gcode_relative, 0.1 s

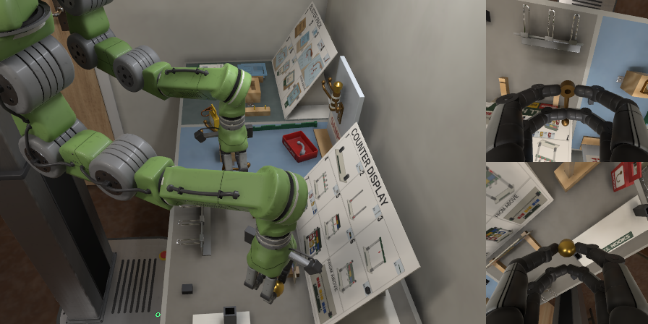R 493 -421 189, 0 0 -100, -57 -82 0, 21, tips 18 -18 146, 18 19 146, -18 6 142, -18 -6 142. L 434 -80 164, 0 -1 -100, -14 99 -1, 16, tips 18 17 130, 18 -16 130, -18 -6 127, -18 5 127. Base. Camera 423 -817 887, 3 72 -69, 100 -5 0

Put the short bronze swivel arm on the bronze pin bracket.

T1 G91 G1 X0.0 Y0.0 Z0.0 A0.0 B0.0 C0.0 S6.1
T2 G91 G1 X-1.3 Y18.0 Z0.4 A0.0 B-0.1 C-12.4 S1.8
